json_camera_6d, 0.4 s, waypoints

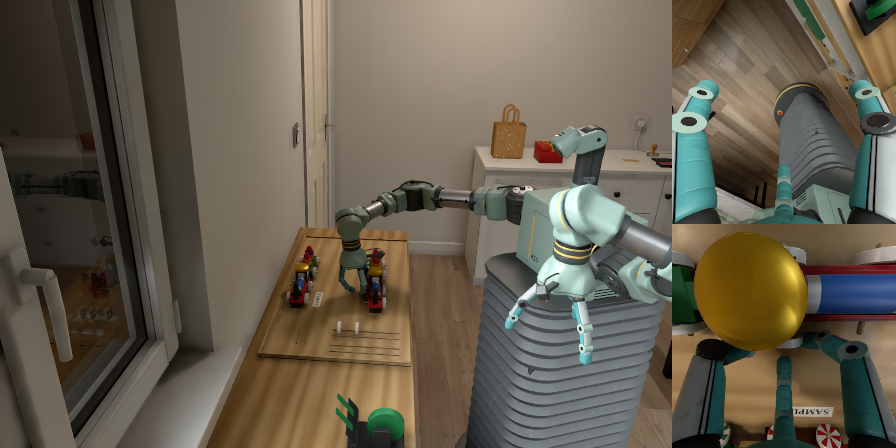R 72 213 1771, 14 92 37, -57 38 -73, 32, tips 0 -27 146, 22 16 146, -15 9 143. L 407 196 989, 0 92 39, -96 -11 27, 142, tips 0 82 147, 71 -41 147, -71 -41 147. Base. Camera 1697, 0 -92 -39
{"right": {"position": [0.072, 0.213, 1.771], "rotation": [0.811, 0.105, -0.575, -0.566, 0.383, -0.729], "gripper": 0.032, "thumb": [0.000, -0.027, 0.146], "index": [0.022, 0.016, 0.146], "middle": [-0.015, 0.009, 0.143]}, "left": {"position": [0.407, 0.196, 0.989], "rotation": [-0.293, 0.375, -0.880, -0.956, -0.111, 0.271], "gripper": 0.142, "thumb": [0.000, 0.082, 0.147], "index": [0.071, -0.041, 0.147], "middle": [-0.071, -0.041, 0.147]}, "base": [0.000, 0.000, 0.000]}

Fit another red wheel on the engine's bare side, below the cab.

{"right": {"position": [0.077, 0.214, 1.771], "rotation": [0.811, 0.104, -0.575, -0.566, 0.384, -0.729], "gripper": 0.022, "thumb": [0.000, -0.024, 0.146], "index": [0.023, 0.010, 0.146], "middle": [-0.022, 0.013, 0.145]}, "left": {"position": [0.408, 0.196, 0.989], "rotation": [-0.293, 0.375, -0.879, -0.956, -0.111, 0.271], "gripper": 0.142, "thumb": [0.000, 0.082, 0.147], "index": [0.071, -0.041, 0.147], "middle": [-0.071, -0.041, 0.147]}, "base": [0.000, 0.000, 0.000]}
